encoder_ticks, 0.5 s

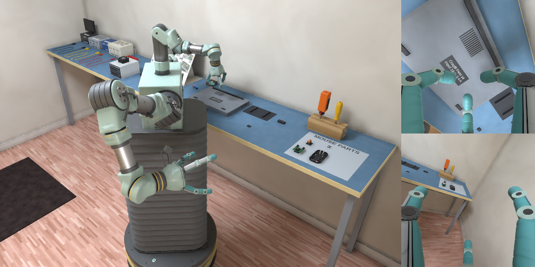R joints 31 136 -107 118 15 96 85, 177 -485 1100, 88 47 -8, 47 -88 -4, 142, tips 0 -82 147, 71 41 147, -71 41 147. L joints 79 99 -79 123 -133 102 36, 317 538 941, 15 17 -97, 71 67 22, 44, tips 0 30 133, 25 -16 133, -25 -16 133. Torso joints 341. Base. Camera 137 -1358 1788, 3 84 -53, 100 -4 -1
2405,3601,829,3394,2219,3141,3019,142,0,-82,147,71,41,147,-71,41,147,2942,3174,1150,3442,535,3214,2459,44,0,30,133,25,-16,133,-25,-16,133,341,0,0,2048

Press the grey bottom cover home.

2405,3600,829,3394,2219,3141,3019,142,0,-82,147,71,41,147,-71,41,147,2954,3197,1273,3542,427,3338,2451,42,0,29,133,25,-15,133,-25,-15,133,341,0,0,2048
